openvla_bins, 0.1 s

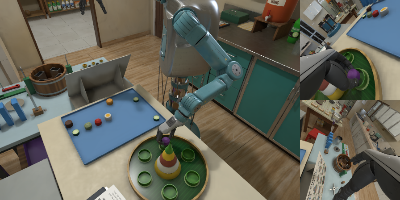R -295 -463 1056, 1 76 65, -100 2 -2, 96, tips 15 -12 123, 21 106 124, 4 106 125. L 75 184 946, -1 76 65, 89 -29 35, 29, tips 15 -25 124, 21 -69 125, 4 -69 125. Base. Camera 813, 0 -76 -65

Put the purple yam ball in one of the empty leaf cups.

128 128 128 128 128 128 255 128 128 128 128 128 128 128 128 128 128 131 131 128 128 128 38 127 129 129 128 128 128 128 128 128 128 128 128
